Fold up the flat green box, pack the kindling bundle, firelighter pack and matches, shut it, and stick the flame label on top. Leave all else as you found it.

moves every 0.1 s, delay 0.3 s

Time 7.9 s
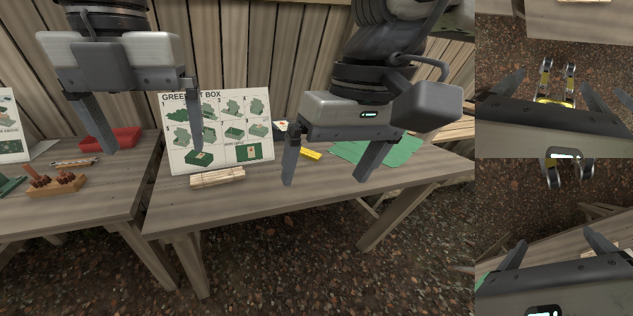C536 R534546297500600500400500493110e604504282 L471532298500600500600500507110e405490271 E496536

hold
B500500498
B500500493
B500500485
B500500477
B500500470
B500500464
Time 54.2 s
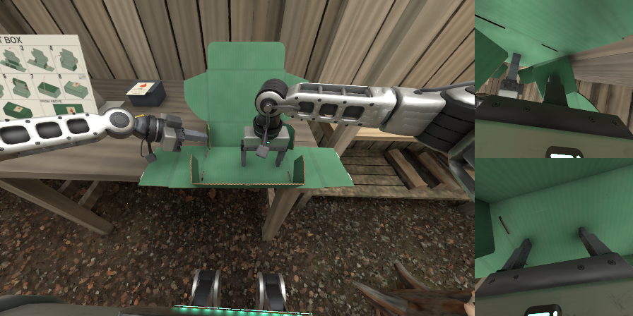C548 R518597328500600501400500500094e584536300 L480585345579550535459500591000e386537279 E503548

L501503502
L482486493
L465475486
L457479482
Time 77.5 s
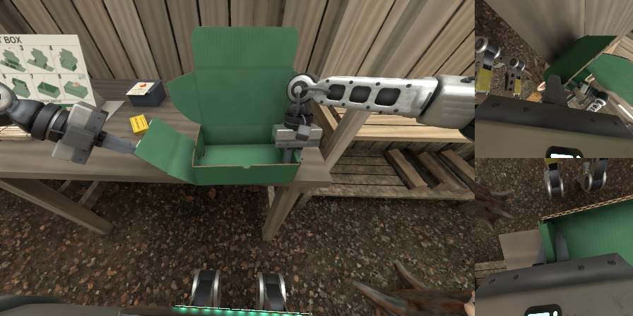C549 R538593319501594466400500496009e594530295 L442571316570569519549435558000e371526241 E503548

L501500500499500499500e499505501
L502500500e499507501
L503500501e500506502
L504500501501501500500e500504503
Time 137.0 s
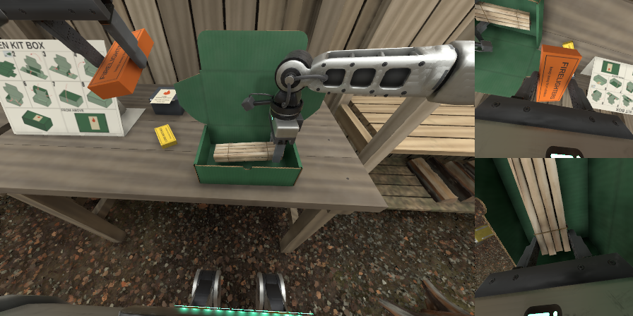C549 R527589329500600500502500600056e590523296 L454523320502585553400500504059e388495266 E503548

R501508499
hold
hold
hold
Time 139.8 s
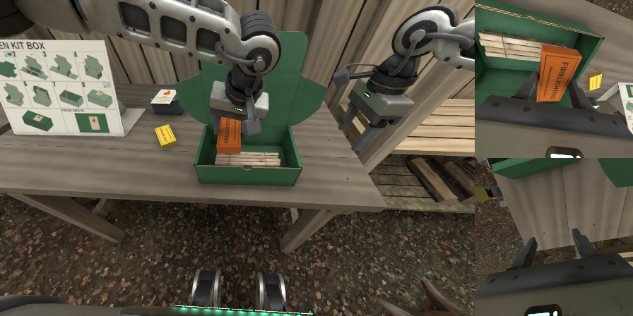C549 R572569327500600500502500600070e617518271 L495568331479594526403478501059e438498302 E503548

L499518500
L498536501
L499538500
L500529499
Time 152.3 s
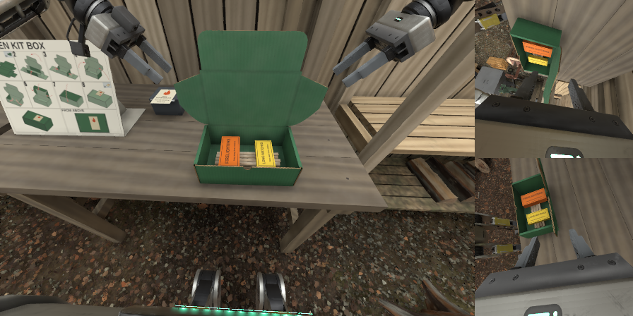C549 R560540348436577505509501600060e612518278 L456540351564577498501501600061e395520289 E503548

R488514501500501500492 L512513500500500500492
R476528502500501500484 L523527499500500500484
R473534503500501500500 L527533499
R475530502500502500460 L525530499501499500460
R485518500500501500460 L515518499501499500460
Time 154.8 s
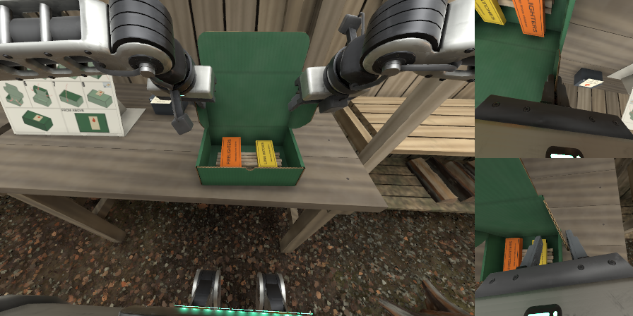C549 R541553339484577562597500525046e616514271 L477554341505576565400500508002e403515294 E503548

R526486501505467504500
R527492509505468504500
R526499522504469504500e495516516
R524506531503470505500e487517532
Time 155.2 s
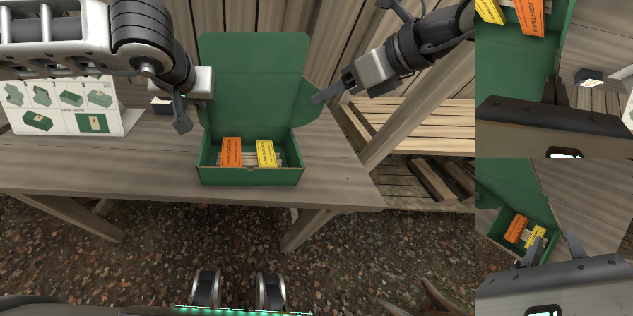C549 R551544336454575548572501569046e625521258 L477554341506576565400500509002e403515294 E503548

R515513532502473505500
R505515532502476505500 L499502500499499500500
R496519528502479504500
R487527520501483502500
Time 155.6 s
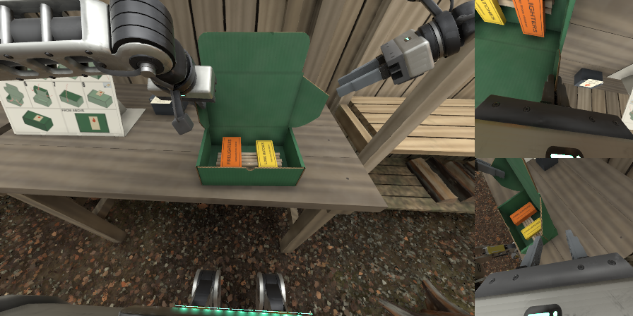C549 R562545346431568524534501594046e620527269 L477554341506576565400500509002e403515294 E503548

R479528506501488501500
R473517484501494501500
R473504473500499503500
R479494479500501506500
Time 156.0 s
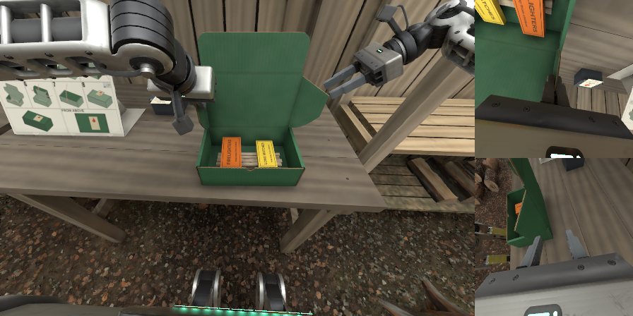C549 R558555356423564503504501600046e608532284 L477554341505576565400500508002e403515294 E503548

R482488490500500509508
R481485496500500510500
R479484497500500511503 L499502501
R478485495500500510500
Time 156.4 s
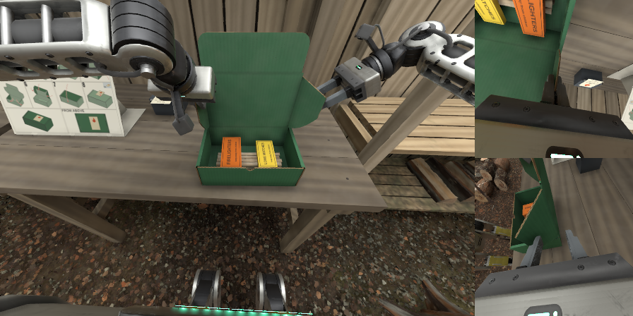C549 R547555347418557501501500600054e613535279 L477554341505576565400500508002e403515294 E503548

R479487496500500509497e500501500
R481491500500500507500
R484494505500501505485
R487497507
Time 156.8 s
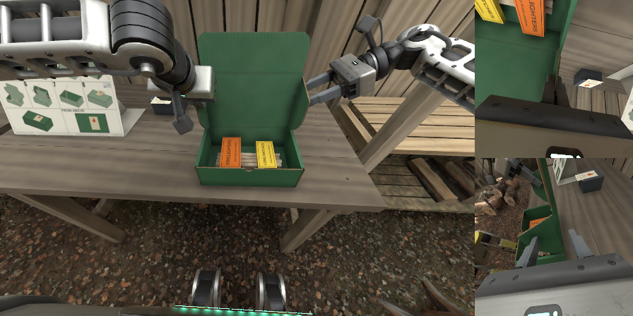C548 R538548346410544501501500600054e613536279 L477554341505576565400500508002e403515294 E503548

R492499508500500501485
R495500507500500500500
R497501506500500499475
R499502504
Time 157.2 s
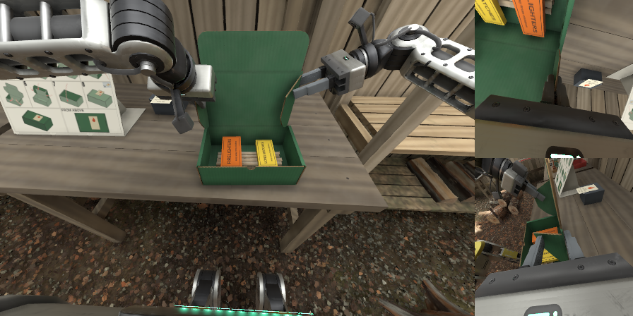C548 R532546347408540501501500600029e610536282 L477553341505576565400500508002e403515294 E503548

L499501500499504500534
R499503501 L497497497499515500500
L492491494499525500537e467502474
L483484492500532500500e460501462
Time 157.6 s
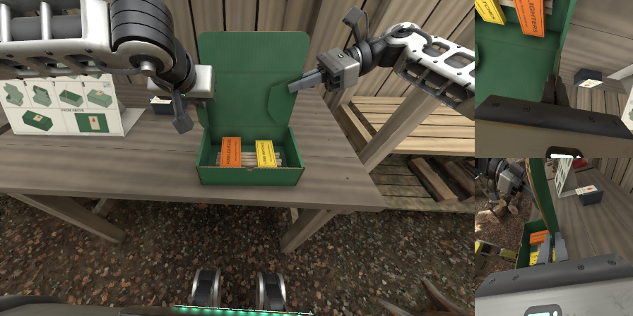C548 R532546349408540501500500600006e609536283 L477553341506576565400500509002e402515294 E503548

L477480491500535500500
L475481495502535498500
L474485501504533496500
L473489507504532496500
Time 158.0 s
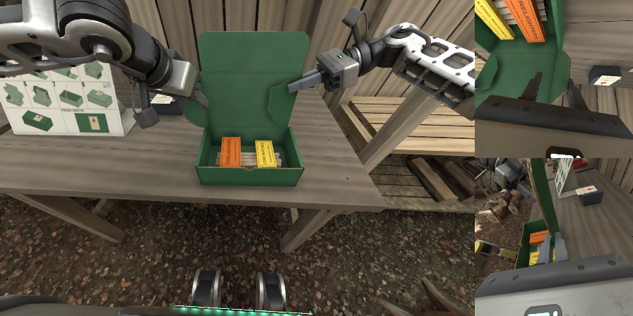C549 R531546349408540500500500600006e609536283 L472549338530577556412500547047e386517279 E503548

L474496519504531496500
L476504530503530496500e507518515
L483511535503529495500e517520530
L494517535502528494500e526516539
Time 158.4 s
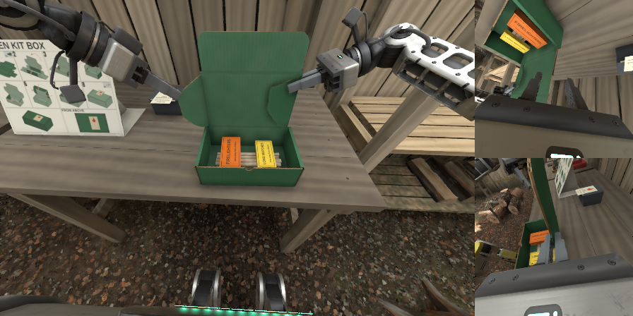C548 R531546349408540501500500600006e609536283 L460543340558572538445501584046e380524270 E503548

L504521530502524495500e531511539
L514528521501518498500
L517527512501512500500
L510515505501506500500
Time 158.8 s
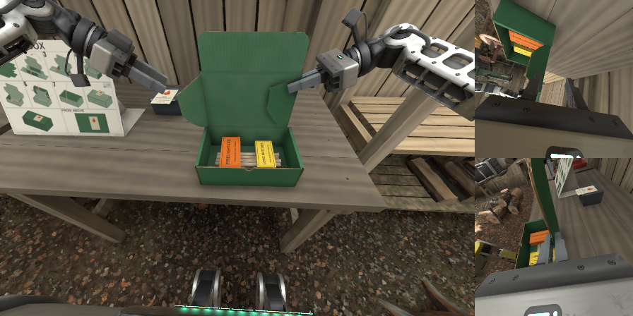C549 R531547349408540501501500600006e609536283 L455548354575565510485501599046e390531285 E503548

L502504501
hold
hold
hold
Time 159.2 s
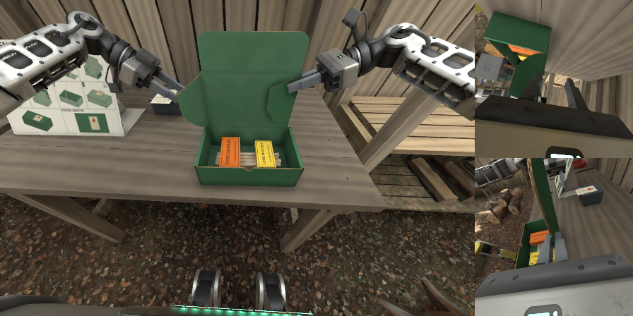C549 R531546349408540501501500600006e609536283 L460557358577564499501500600046e396534291 E503548

L513502481500499499500
L524502465500499497500
L523496472500499494500
L518490487499500491508
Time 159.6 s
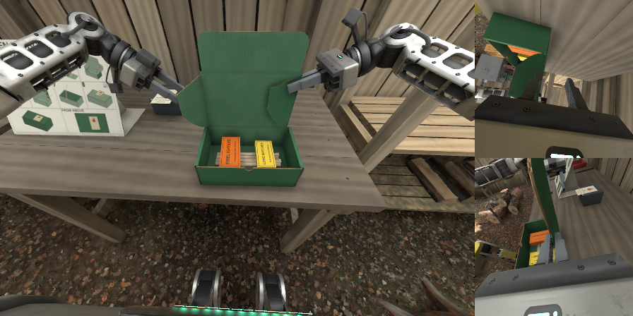C549 R531546349408540500500500600006e609536283 L464557353577563500500500600046e394535289 E503548

L518486494499500490500
L520484496500500489500
L521485495500500490500
L521487494500500491500
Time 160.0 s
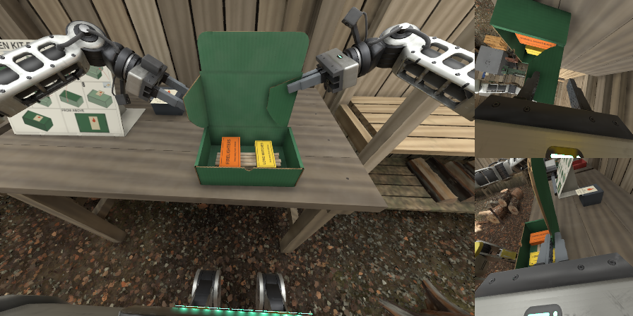C549 R531546349408540500500500600006e609536283 L471554347584554500500500600054e391537285 E503548

L520489498500500492500
L518493503500500494485
L514496506
L510498507500500499474
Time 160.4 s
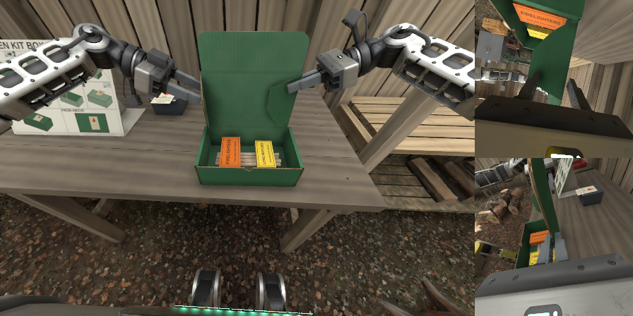C548 R531546349408540501500500600006e609536283 L480548345591542500500500600055e392539286 E503548

L508499506
L507501504500501500490
L502503504500500501475
R499503500501501499500 L501503501501500501500
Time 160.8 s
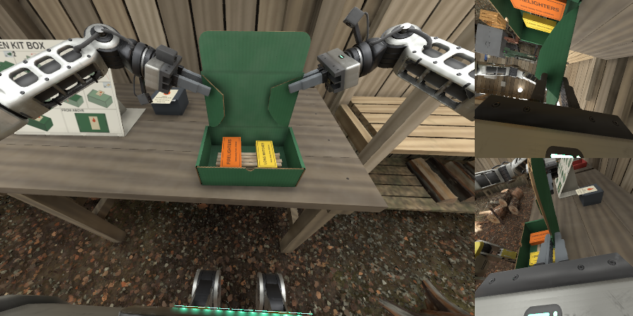C549 R532546349408540500500500600006e609536283 L484546348592539500500500600025e395540289 E503548

R500503494506502499500 L501503493506500501500
R499504487513502499500 L501504486513499501500e484499485
R499506480519502499500 L501506479519499501500
R499508477523502499500 L501509476523499501500
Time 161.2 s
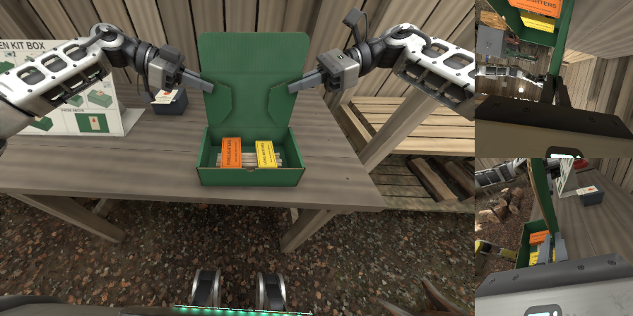C549 R532546348408540502500496600006e610537281 L485546348592540501501496600006e395540289 E503548

R499511475526501499500 L501512475526499501500
R499514475527501499500 L501515475527499501500
R499515478525501500500 L501516477525499501500
R499515481522501500500 L501516481522499500500
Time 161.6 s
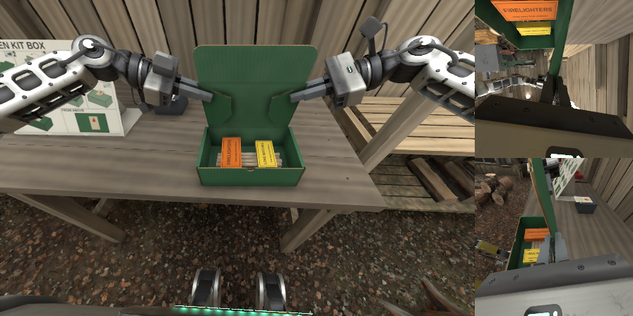C548 R532549338408537516500462593007e619540269 L485549338592537515500462593007e386541278 E503548

R499512487516501500500 L501513487515499500500
R499508493509501501500 L501509493509500500520
R499504498504501501500 L501505498504500500500
hold
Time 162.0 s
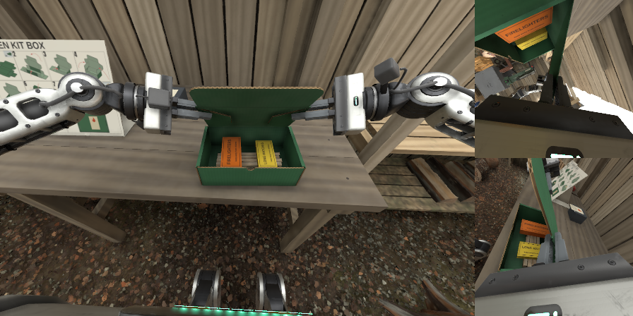C548 R532554330409531527500434575007e625543257 L485554329591531526500435576007e380544268 E503548

hold
L498500499500499500507
L488497497
L477493494500500500510
